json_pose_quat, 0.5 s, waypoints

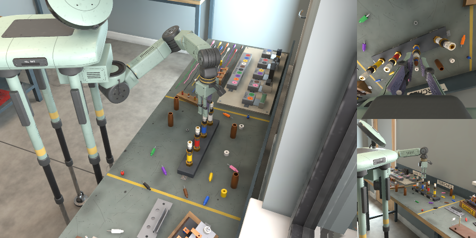R 622 -191 1024, 0 0 -100, 74 68 0, 18. Base. Camera 444 -1230 1854, 5 76 -64, 100 -6 0
{"arm": {"position": [0.622, -0.191, 1.024], "rotation": [0.001, -0.402, -0.916, 0.001], "gripper": 0.018}, "base": [0.000, 0.000, 0.000]}

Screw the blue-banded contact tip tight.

{"arm": {"position": [0.621, -0.190, 1.024], "rotation": [0.000, 0.176, -0.984, 0.002]}}
